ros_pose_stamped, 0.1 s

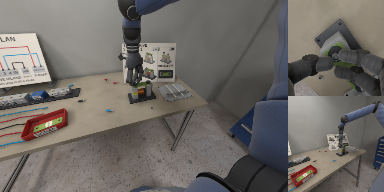R 626 -93 122, 0 0 -100, 79 -61 0, 3, tips 0 -15 159, 15 13 161, -15 8 159. Base. Head -14 40. Camera 137 -25 433, 74 -18 -64, -24 -97 0
pose: {position: {x: 0.6259, y: -0.0931, z: 0.1222}, orientation: {x: -0.897, y: -0.442, z: 0.000, w: 0.000}}
gripper: {position: 0.0029}
thumb: {thumb_x: 0.0000, thumb_y: -0.0149, thumb_z: 0.1589}
index: {index_x: 0.0152, index_y: 0.0130, index_z: 0.1607}
middle: {middle_x: -0.0152, middle_y: 0.0079, middle_z: 0.1589}
base: {forward: 0.0000, left: 0.0000, turn_left: 0.000}
head: {pan: -0.246, tilt: 0.697}

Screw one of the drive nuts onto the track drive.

pose: {position: {x: 0.6251, y: -0.0925, z: 0.1221}, orientation: {x: -0.931, y: -0.366, z: 0.000, w: 0.001}}
gripper: {position: 0.0000}
thumb: {thumb_x: 0.0000, thumb_y: -0.0114, thumb_z: 0.1568}
index: {index_x: 0.0152, index_y: 0.0070, index_z: 0.1567}
middle: {middle_x: -0.0152, middle_y: 0.0079, middle_z: 0.1590}
